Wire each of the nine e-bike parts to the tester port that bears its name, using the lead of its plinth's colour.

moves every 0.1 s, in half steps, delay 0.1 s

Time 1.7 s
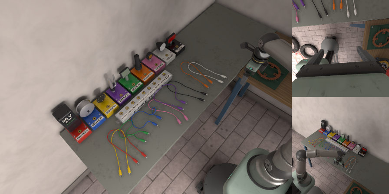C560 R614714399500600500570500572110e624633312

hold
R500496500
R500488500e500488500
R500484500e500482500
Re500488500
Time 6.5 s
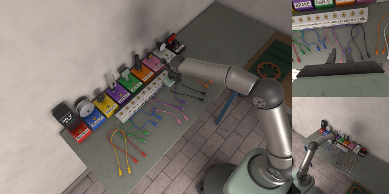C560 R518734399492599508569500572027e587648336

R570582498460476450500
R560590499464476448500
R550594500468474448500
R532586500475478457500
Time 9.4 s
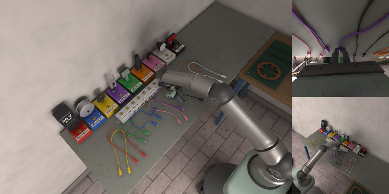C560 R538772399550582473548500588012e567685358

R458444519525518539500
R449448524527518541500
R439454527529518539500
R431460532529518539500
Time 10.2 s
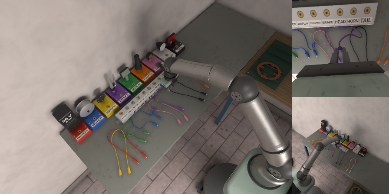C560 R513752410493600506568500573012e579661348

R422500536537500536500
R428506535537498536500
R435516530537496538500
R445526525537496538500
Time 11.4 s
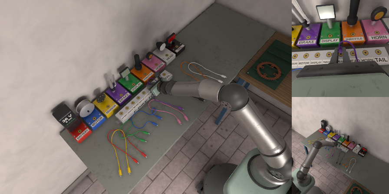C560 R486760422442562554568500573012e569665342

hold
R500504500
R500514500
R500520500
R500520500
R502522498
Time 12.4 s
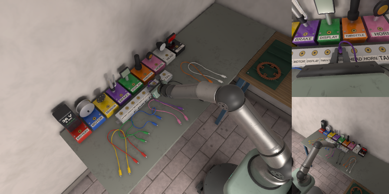C560 R486766422441560554568500573012e567668344

hold
R502532500
R502518500493500493500
R500508502
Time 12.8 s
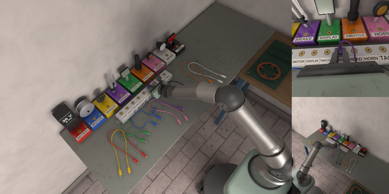C560 R486766422440558555568500573012e566669344

R500500502
R500496502
hold
hold
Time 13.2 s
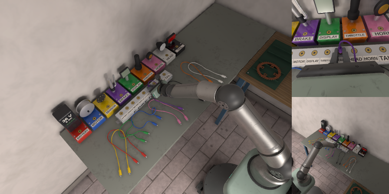C560 R486766422442562553568500573012e567668344

R500496502500500500516
hold
hold
R500500498
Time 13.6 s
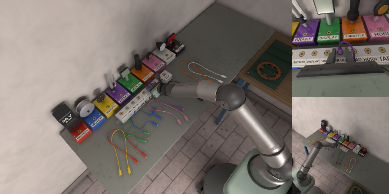C560 R486765423442562553568500573028e568668344

R505484493
R514458486
R529428476
R544406464
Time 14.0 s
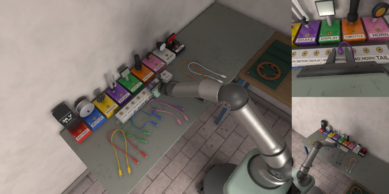C560 R488761421442562553568500573028e570664342

R559404455493502493500
R568418447479502478500
R570446447468502466500
R567470452459500457500
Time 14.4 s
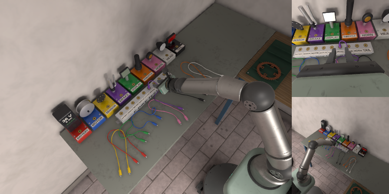C560 R500741411447569549569500573028e584647332

R561490454454496451500
R561504456454492449500
R561518456456486449500
R559530459455484447500
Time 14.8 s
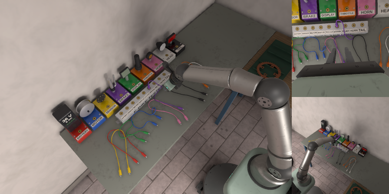C560 R514737401475594523567500574028e591645334

R556544463457482447500
R550556464459482446500
R547568468461482444500
R539578473465482444500
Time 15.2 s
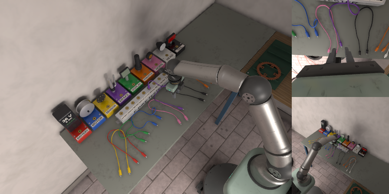C560 R526746393513599491557500583028e582655343

R528582481470482449500
R519576488479486460500
R511560495487490473500
R504534498494494487500
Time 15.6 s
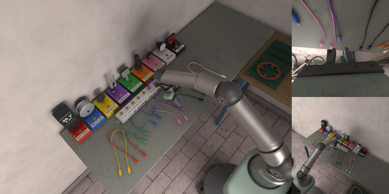C560 R533763388550583474546500589028e567676352

R502516500e497514508
hold
hold
hold
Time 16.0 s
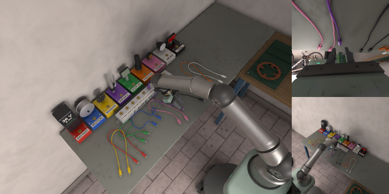C560 R534768388556579473543500590028e565682354

hold
R500504500503500508500
R500508500508500517500
R500510500513502527500
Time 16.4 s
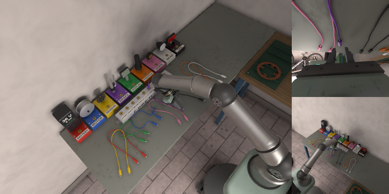C560 R533768388552581475543500590028e566680353

R498514500516502532500
R500516502516502536500
R498518500516502536500
R500518500514502529500
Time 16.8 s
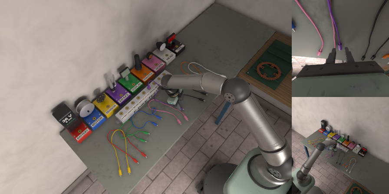C560 R533772388530594485545500590028e574668351

R498518500511500523500
R498514502508500515500
R500508500
R500504500500500502500
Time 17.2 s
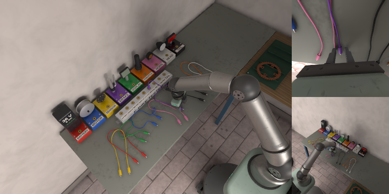C560 R533775388516598492545500589028e580662349

hold
hold
hold
R500500500500500500472
hold
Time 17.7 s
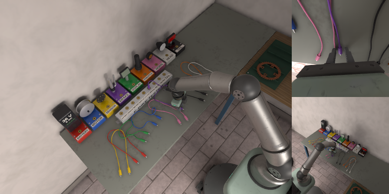C560 R533775388515598492545500589028e580661349

hold
hold
R502498500
R508486501500496500500
R519474504500492500500
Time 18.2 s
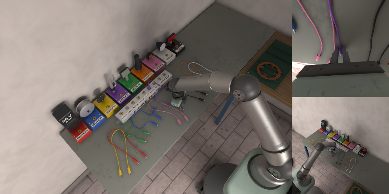C560 R533775388515599492545500589012e580661349

R541476505500490500500
R555486507500488500500
R549506508
R531524504500496498500
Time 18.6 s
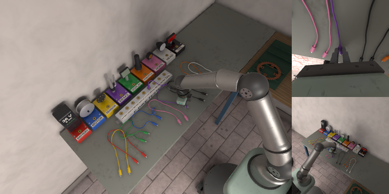C560 R541771389515599493538500592012e586656348

R514526502
R504514502
R500506500
hold
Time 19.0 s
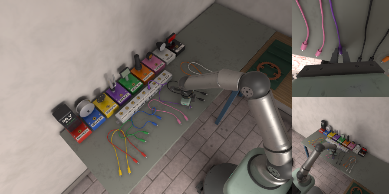C560 R546775390516598493536500593012e587657349

hold
hold
R500500500500500500516
hold
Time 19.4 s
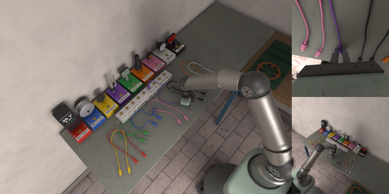C560 R546775390516598493536500593015e587657349

hold
hold
R500500500499500494500
R500502500494500483500
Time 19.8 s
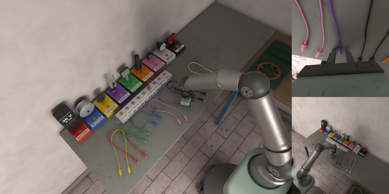C560 R546775390517598493536500593028e587657349

R498504500488500467500
R500500500482500454500
R500496498480500452500
R502498500485500461500
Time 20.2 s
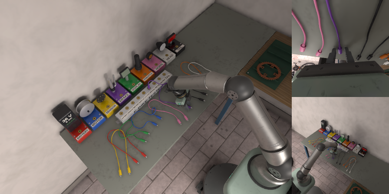C560 R545775390543589483536500593028e577667352

R504500500491500475500
R502500500494500487500
R500500500497500494500
R500500500
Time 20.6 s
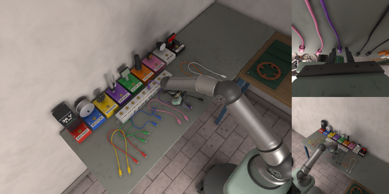C560 R546775390557579478536500593028e569677354

R500500500
hold
hold
R500500500500500500472
hold
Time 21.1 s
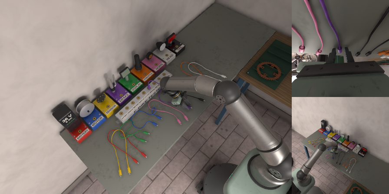C560 R546775390557579478536500593023e569678355

hold
hold
R496486500502502504500
R490460501505504509500
R474438505509508521500
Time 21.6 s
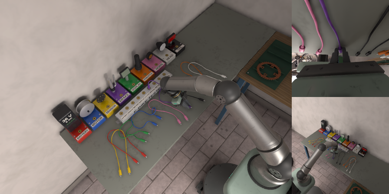C560 R546774390556580478537500593012e570677354

R451428510514514535500
R427428515519516540500
R407434517521516542500
R390446521523514542500
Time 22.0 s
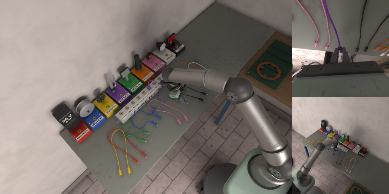C560 R535759392535592483545500589012e576665349

R382454522523514540500
R376462523523514538500
R374470527522512536500
R370480528524510533500
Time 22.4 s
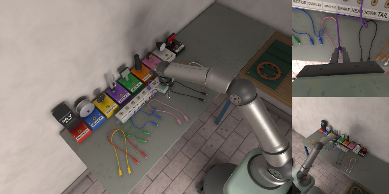C560 R510748397504600497555500584012e575662346

R370486526524508533500
R370494526526504535500
R370500528527498537500
R370508526527494537500
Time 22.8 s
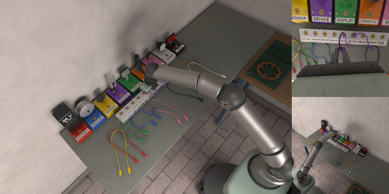C560 R481745403480597516560500580012e567669344

R374518525529492539500
R386528524529492541500
R402540520529494543500
R427548515527496539500
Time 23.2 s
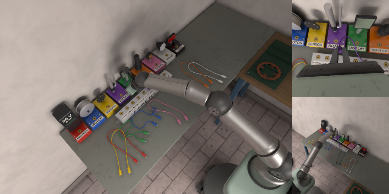C560 R454748408452582532556500583012e558679343

R453552510522498532500
R479544507515498520500
R492528501
R498510500502500502500
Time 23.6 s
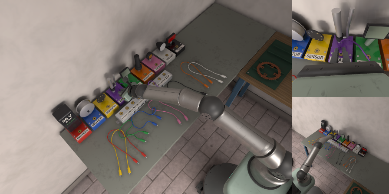C560 R443757410434562542554500584012e553686342

hold
R502504500
hold
hold
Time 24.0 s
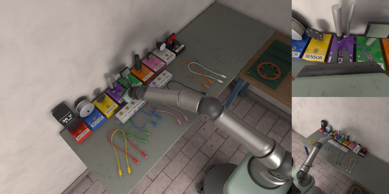C560 R442759410434561543554500584012e552687342

R500508500
R502516500
R500520500
R500520500
